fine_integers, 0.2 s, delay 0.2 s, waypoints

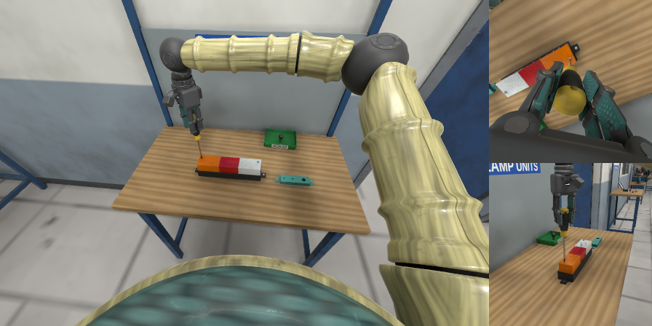R 673 254 255, 1 1 -100, 70 72 1, 32. Camera 128 8 656, 68 7 -73, 10 -99 0
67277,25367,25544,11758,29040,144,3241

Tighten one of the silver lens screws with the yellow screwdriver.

67463,25354,24952,14398,27906,68,2345
